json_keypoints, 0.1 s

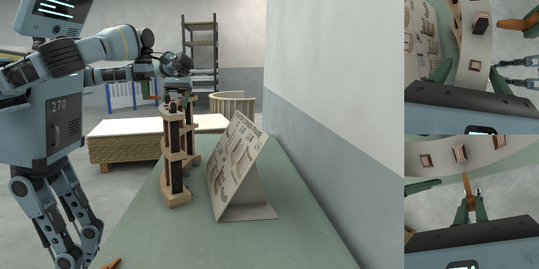R 474 -81 344, 0 0 -100, 1 -100 0, 15. L 567 -11 295, -12 -56 -82, -98 19 1, 80. Base. Camera 778 -1067 471, -9 96 -27, 100 9 -2
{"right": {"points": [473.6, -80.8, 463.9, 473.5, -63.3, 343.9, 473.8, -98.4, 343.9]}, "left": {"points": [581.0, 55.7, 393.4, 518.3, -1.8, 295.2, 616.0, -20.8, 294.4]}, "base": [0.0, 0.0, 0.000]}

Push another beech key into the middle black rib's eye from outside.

{"right": {"points": [481.4, -80.6, 460.9, 481.4, -70.6, 340.9, 481.6, -90.7, 340.9]}, "left": {"points": [580.8, 55.7, 394.7, 537.9, -5.7, 296.3, 596.4, -17.0, 295.9]}, "base": [0.1, -0.1, 0.000]}
